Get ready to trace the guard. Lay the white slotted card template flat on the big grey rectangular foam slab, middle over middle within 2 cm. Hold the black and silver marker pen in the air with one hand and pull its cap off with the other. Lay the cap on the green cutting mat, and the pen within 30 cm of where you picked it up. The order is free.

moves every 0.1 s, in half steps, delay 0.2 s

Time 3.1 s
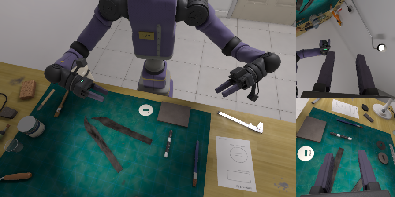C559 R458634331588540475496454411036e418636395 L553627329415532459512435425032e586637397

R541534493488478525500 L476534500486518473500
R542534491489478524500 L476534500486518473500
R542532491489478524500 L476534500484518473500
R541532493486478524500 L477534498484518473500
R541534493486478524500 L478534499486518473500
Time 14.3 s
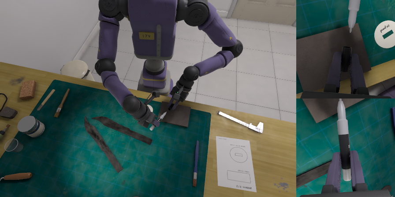C559 R500676323546589496576459449013e448637373 L519681345459582459422492561013e585637395

R468516516519526502500 L498498499
R470516517521526503500 L497502492502498496500
R468516516521526503500 L494506480505494494500
R468518516520526500500 L488510459509488491500
R468518516520526500500 L483516439510482487500
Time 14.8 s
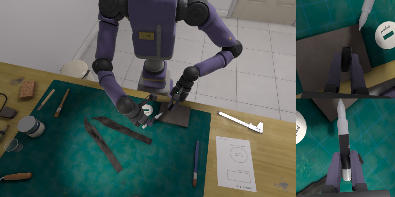C559 R492681326544590501561471426013e444639376 L519682344461583460421492560013e583638392

R469516514519526502500 L478520425513478482500
R469516514519526502500 L478520421514476480500
R470518517519528502500 L481526433512480484500
R472520518519526502500 L486530454508486488500
R475526515517522501500 L494528475503492493500
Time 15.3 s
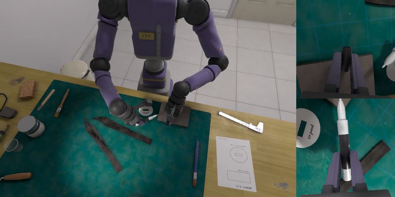C559 R483686329544590507540488409013e440641379 L514687325480592465410498544013e564645377

R481530511513518502500 L499522493
R489528508506510501500 L502512501
R496520505
R499510502 L501500503
hold
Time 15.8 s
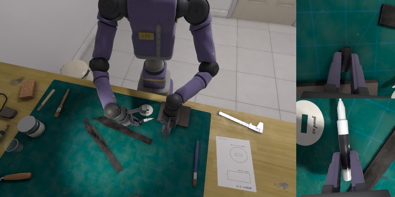C559 R478694332544589510524499403013e440642380 L512693319486593467408501540013e559646375

hold
hold
R500498504502500501500 L499502502496500503500
L499504502494500504500
L501504503491500505500
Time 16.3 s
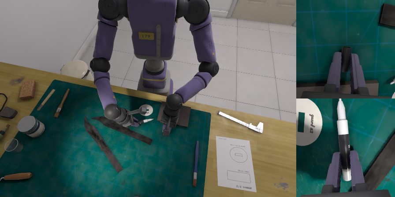C559 R478695332544589511524500403013e441642380 L512694319485593466408500540013e559646375

L501506503492500503500
L499502502495500502500
hold
hold
L501500503
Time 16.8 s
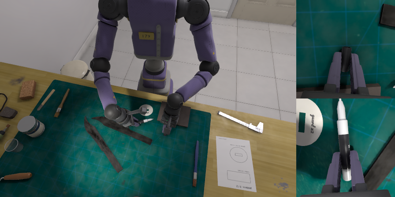C559 R478695332544589511524500403013e441642380 L512695319483591461408500540013e560647377

R499498502498500499515 L501500503500500500515
hold
hold
R500498504
hold
hold
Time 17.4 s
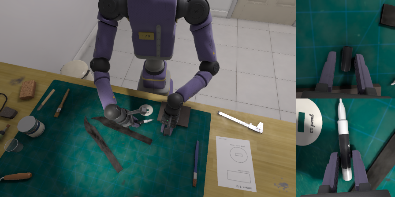C559 R478695332544589510524499403028e441642380 L512695319483591461408500540028e560647378

R499496502 L501496503
R499486502 L501486503
R496474503 L499472506
R487456500500504500500e490494498 L494456513503496504500
R475442497500508500500 L485450522509494509500
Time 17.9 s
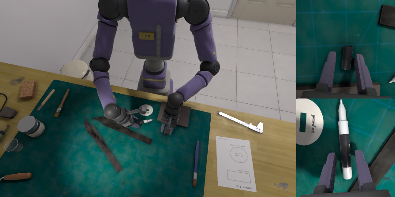C559 R478692332544589510524499403028e439642380 L513692320483591461408500540028e561646377

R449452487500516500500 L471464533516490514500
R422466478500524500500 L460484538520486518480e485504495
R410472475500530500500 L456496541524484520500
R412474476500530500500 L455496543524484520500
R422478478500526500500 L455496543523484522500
